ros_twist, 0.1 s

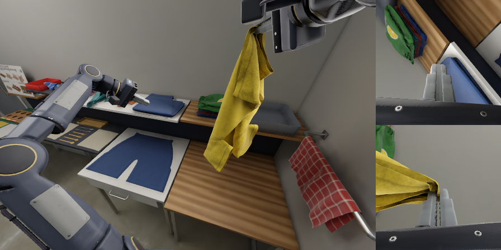R 443 -14 1629, 92 33 -22, 9 36 93, 4. L 540 378 1346, 58 -52 -62, -23 63 -74, 0. Base. Head 17 36. Camera 58 28 1623, 78 24 -58, 30 -95 0

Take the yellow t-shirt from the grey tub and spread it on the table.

right_twist: {linear: {x: -0.013, y: -0.001, z: 0.004}, angular: {x: 0.00, y: 0.00, z: 0.00}}
right_gripper: {position: 0.006}
left_twist: {linear: {x: -0.011, y: -0.001, z: 0.005}, angular: {x: 0.00, y: 0.00, z: 0.00}}
left_gripper: {position: 0.000}
cmd_vel: {linear: {x: 0.000, y: 0.000}, angular: {z: 0.00}}
head: {pan: 0.00, tilt: 0.00}
